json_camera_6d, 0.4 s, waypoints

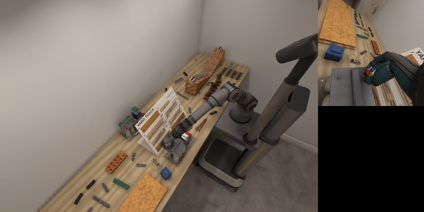R 59 260 1028, 6 68 73, -99 14 -6, 23, tips 13 21 104, 18 57 106, 3 57 105. Base. Camera 1091, -8 -65 -76
{"arm": {"position": [0.059, 0.260, 1.028], "rotation": [0.144, 0.717, -0.682, -0.988, 0.143, -0.058], "gripper": 0.023, "thumb": [0.013, 0.021, 0.104], "index": [0.018, 0.057, 0.106], "middle": [0.003, 0.057, 0.105]}, "base": [0.000, 0.000, 0.000]}

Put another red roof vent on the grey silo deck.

{"arm": {"position": [0.095, 0.154, 1.052], "rotation": [-0.278, 0.723, -0.632, -0.960, -0.177, 0.219], "gripper": 0.025, "thumb": [0.013, 0.020, 0.105], "index": [0.018, 0.058, 0.106], "middle": [0.003, 0.059, 0.105]}, "base": [0.000, 0.000, 0.000]}
